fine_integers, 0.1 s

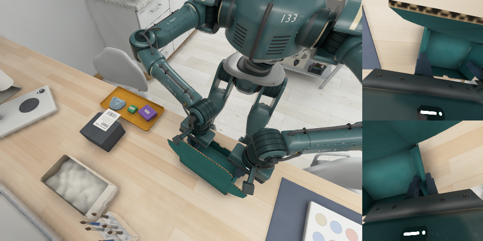R 475 -64 42, 8 -10 -99, -15 -99 9, 19. L 507 119 73, 6 -8 -100, -14 -99 7, 0. Base. Camera 730 66 646, -45 -31 -83, -50 86 -5
47485,-6394,4200,30333,-2163,1285,1948,50661,11882,7338,30585,-2072,992,0,0,0,0

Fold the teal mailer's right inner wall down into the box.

47501,-6639,4105,30249,-2152,1226,1072,50683,11952,6640,30609,-2063,959,0,0,-1,0
